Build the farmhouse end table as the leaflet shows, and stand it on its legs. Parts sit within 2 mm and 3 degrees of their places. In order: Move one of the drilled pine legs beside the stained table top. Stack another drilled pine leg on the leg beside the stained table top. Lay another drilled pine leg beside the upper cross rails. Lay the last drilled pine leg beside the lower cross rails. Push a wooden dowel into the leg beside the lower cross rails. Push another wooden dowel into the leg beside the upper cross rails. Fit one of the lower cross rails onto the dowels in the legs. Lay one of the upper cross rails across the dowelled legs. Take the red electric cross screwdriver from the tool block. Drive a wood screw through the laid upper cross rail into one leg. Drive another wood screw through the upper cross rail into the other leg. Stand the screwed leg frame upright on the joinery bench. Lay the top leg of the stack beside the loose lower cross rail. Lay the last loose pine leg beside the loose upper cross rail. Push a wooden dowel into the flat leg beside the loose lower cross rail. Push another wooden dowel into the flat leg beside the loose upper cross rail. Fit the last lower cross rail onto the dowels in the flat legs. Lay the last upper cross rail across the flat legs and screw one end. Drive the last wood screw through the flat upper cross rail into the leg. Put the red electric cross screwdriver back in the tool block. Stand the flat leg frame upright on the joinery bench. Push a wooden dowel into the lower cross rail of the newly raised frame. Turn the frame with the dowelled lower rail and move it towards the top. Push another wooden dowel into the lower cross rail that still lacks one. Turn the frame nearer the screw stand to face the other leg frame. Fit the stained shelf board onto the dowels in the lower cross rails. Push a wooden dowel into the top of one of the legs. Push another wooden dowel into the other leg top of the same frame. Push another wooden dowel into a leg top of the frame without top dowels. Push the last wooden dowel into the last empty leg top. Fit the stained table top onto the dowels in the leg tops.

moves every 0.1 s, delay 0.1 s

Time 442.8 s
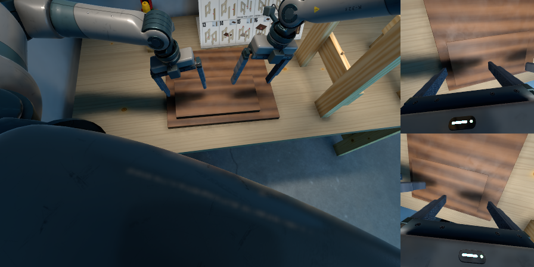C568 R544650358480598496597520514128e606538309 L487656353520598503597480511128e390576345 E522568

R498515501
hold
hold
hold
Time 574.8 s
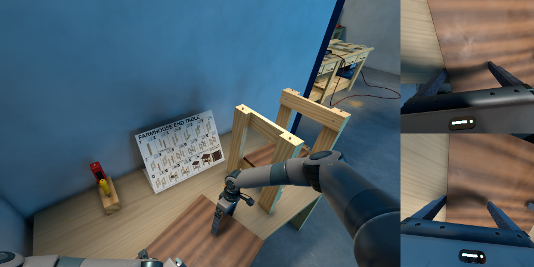C538 R527727362486597483437478425128e590605338 L477729302513598517563479575128e393626277 E482537

R501496461496491503500 L538492472504491495500e516523486
R500496465496493503500 L533492479504493495500
R497496470496495503500 L527492487504495496500
L519492497
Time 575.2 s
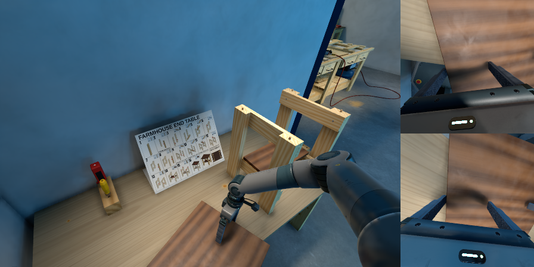C538 R530727356486597482443477421128e594604337 L485729292512598518557478579128e397633273 E482537

R492497481496498502500 L514492504504498496500
L510492509
hold
R490496486
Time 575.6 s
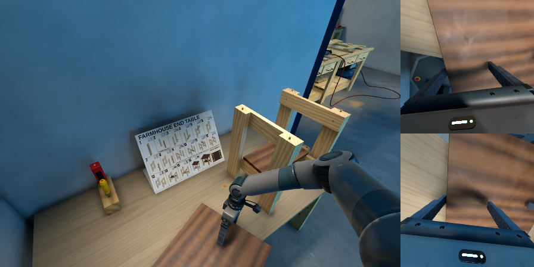C538 R531728354487597481444477420128e595604336 L486729290512598518556479580128e398634272 E482537

hold
R491496487 L508492511
R493497490497499502500 L506493508504500497500
R496497494498500502500 L503495504503500498500
R500497500499500501500 L499496498501500499500
R503496505500500500500 L495496493500500500500
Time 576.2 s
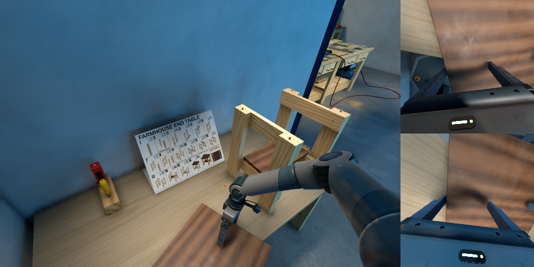C538 R531728355487597481444477420128e595604336 L486729290513598518556478580128e398634272 E482537

R504489506 L495488492
R505480506 L495479493
R504470502 L497469497
R504463499501500500500e516476504 L498463498
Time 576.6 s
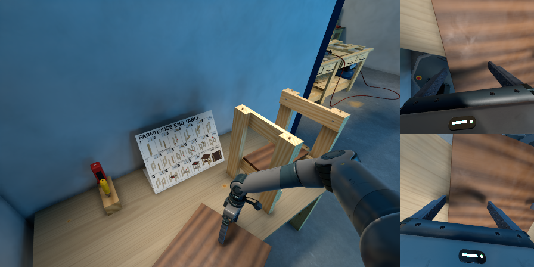C538 R532723357487597481444477420128e597602337 L485724289512598518556478580128e396633273 E482537

R508459497 L499465498
R513456496502500499500 L499471498
R520449494502500498500 L500481499
R525441493502500498500
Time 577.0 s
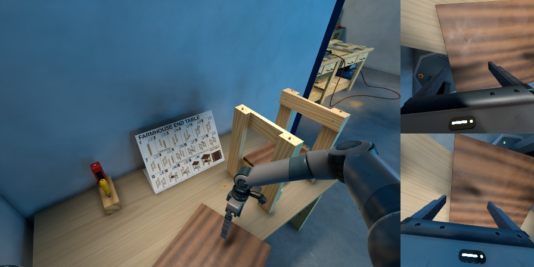C538 R536710356488598483444479420128e605593337 L485714289513598518556478580128e394630275 E482537

R530432492503500498500e541457489
R533426491503500498500
R535423490503500497500
R535422489503500497500
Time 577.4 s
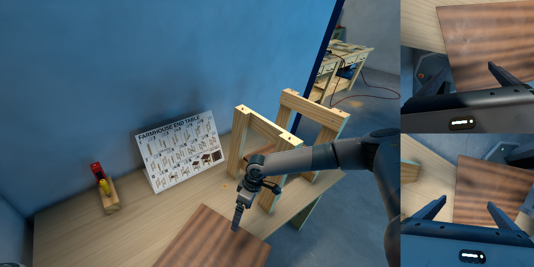C538 R545689354490599487444483419128e619579332 L485713289512598518556478580128e394629275 E482537

R536421489503500497500
R536421489503500497500
R536421490503500497500e538465467
R536421490502500497500e534466467
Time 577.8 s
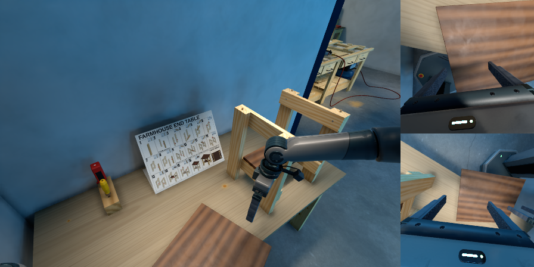C538 R556665352492599491443488419128e633567322 L485713289512598518556479580128e394629275 E482537

R536421490503499497500
R535421490503499497500
R535421489503500497500
R536421490503500497500
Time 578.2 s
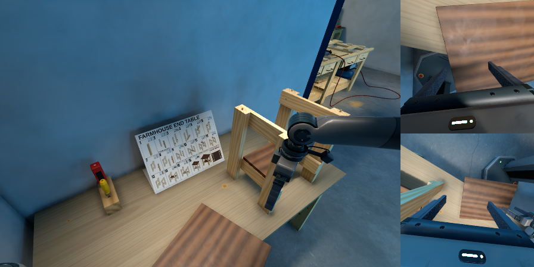C538 R568641349495600495443493418128e643559311 L485713289512598518556478580128e393629275 E482537

R536421490503500497500
R535423490503500497500
R532429491502500497500
R528438492502500497500
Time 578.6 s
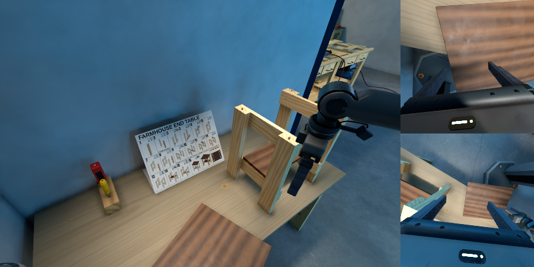C538 R578617347498600499443498418128e650555300 L485713289512598518556478580128e393629276 E482537

R521452494
R514466495
R508480497
hold
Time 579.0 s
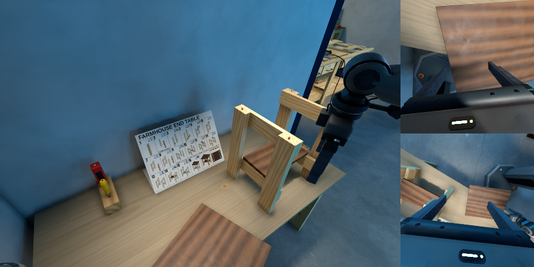C538 R584605345499600500443500418128e652554296 L485713289512598518556478580128e393629276 E482537

hold
hold
hold
hold
B497496503
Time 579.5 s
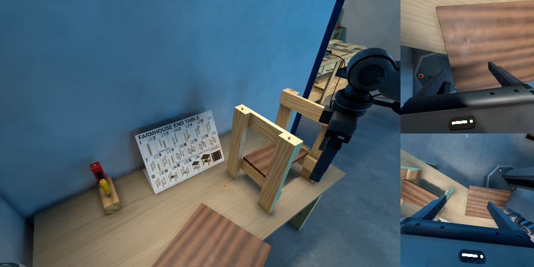C538 R585604345500600500443500418128e652554296 L484713289512598518556478580128e393629276 E482537

B493489509
L500499498 B487480517
B482472523
B478465528
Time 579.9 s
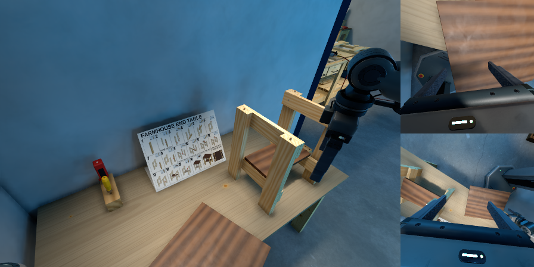C538 R585604345500600500443500418128e654554295 L486713289513598517556478580128e395629275 E482537

B474458533
B470452539
B467447543
B466444546
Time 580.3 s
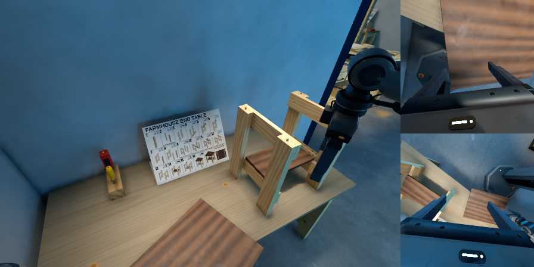C538 R585604345500600500443500418128e652554296 L485713289513598518556478580128e394629276 E482537

B465441548
B463439550
B463438550
B463439549
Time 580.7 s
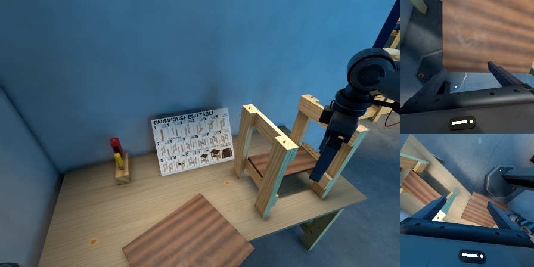C538 R585604346500600500443500418128e652554296 L485713289512598518556478580128e393629276 E482537

B465441547
B466445545
B469449542
B471454537
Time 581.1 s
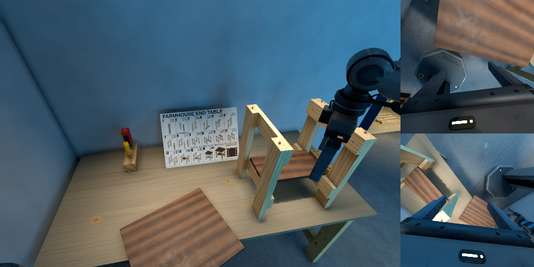C538 R584604346500600500443499418128e651554297 L484713289512598518556479580128e392629276 E482537

B475460532
B479467527
B484475521
B489483514
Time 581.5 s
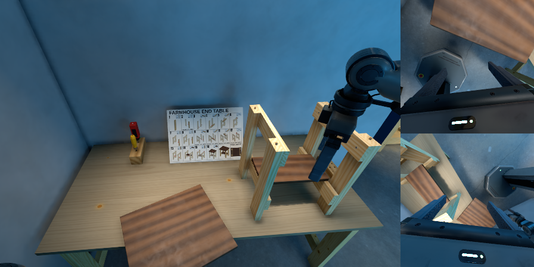C538 R584604346499600500443499418128e650554297 L484713289512598518556479580128e392629276 E482537

B495492507
hold
hold
hold
